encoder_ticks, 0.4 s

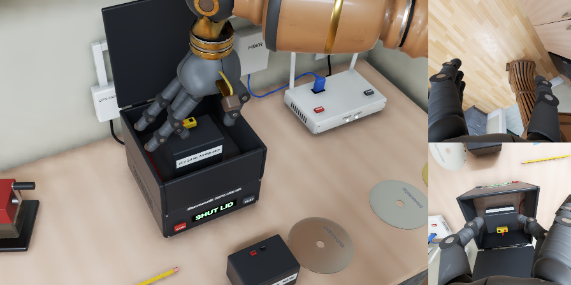R joints 0 113 93 -67 88 141, 448 -576 226, 3 1 -100, 74 67 2, 59, tips 0 -39 145, 23 101 130, 0 38 147, -23 103 129. L joints -7 143 118 138 -62 109, 435 370 217, 0 0 -100, 0 -100 0, 126, tips 0 76 145, 23 -74 147, 0 -74 147, -23 -74 147. Torso joints 658. Camera 273 -46 767, 20 -66 -72, -95 -32 2
2053,3334,3108,1291,3047,3648,59,0,-39,145,23,101,130,0,38,147,-23,103,129,1973,3680,3393,3614,1348,3285,126,0,76,145,23,-74,147,0,-74,147,-23,-74,147,658

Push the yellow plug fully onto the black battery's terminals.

2151,3254,3176,1226,3133,3718,60,0,-40,145,23,102,129,0,38,146,-23,102,130,1974,3678,3394,3612,1348,3286,126,0,76,145,23,-74,147,0,-74,147,-23,-74,147,658
